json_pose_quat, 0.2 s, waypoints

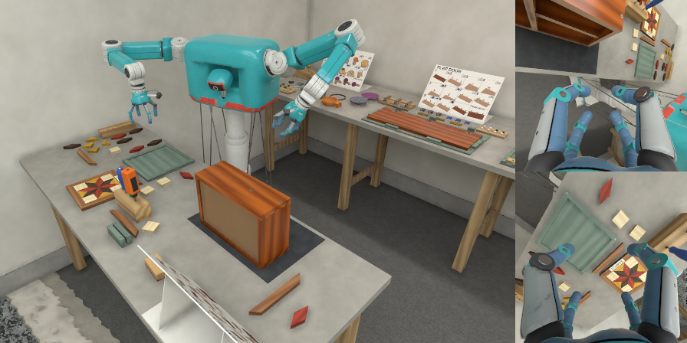R 380 -246 306, -2 0 -100, 94 -35 -2, 97, tips 0 -55 123, 55 0 123, 0 55 123, -55 0 123. L 310 412 362, 13 -57 -81, 59 -62 53, 44, tips 0 29 123, 28 0 123, 0 -29 123, -28 0 123. Base. Camera 1481 974 967, -74 -42 -52, -49 87 -2
{"right": {"position": [0.380, -0.246, 0.306], "rotation": [0.004, -0.821, -0.570, 0.007], "gripper": 0.097, "thumb": [0.000, -0.055, 0.123], "index": [0.055, 0.000, 0.123], "middle": [0.000, 0.055, 0.123], "ring": [-0.055, 0.000, 0.123]}, "left": {"position": [0.310, 0.412, 0.362], "rotation": [0.304, 0.898, 0.316, -0.032], "gripper": 0.044, "thumb": [0.000, 0.029, 0.123], "index": [0.028, 0.000, 0.123], "middle": [0.000, -0.029, 0.123], "ring": [-0.028, 0.000, 0.123]}, "base": [0.000, 0.000, 0.000]}

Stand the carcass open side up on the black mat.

{"right": {"position": [0.381, -0.244, 0.306], "index": [0.054, 0.000, 0.123]}, "left": {"position": [0.323, 0.408, 0.343], "rotation": [0.388, 0.819, 0.420, -0.045], "index": [0.029, 0.000, 0.123], "ring": [-0.029, 0.000, 0.123]}, "base": [0.000, 0.000, -0.001]}
